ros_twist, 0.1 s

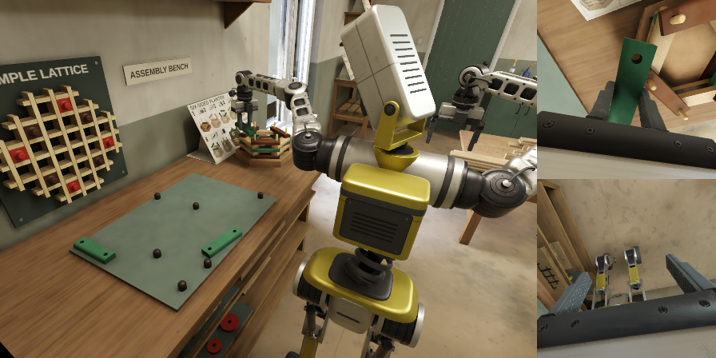R 378 -142 295, 0 0 -100, 0 -100 0, 110. L 385 644 198, 0 0 -100, 87 -50 0, 35. Base. Camera -670 -15 632, 78 39 -49, 47 -88 3

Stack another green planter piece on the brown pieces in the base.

right_twist: {linear: {x: 0.000, y: 0.000, z: 0.000}, angular: {x: 0.00, y: 0.00, z: 0.00}}
right_gripper: {position: 0.110}
left_twist: {linear: {x: 0.000, y: 0.000, z: 0.000}, angular: {x: 0.00, y: 0.00, z: 0.00}}
left_gripper: {position: 0.026}
cmd_vel: {linear: {x: 0.194, y: 0.000}, angular: {z: 0.01}}
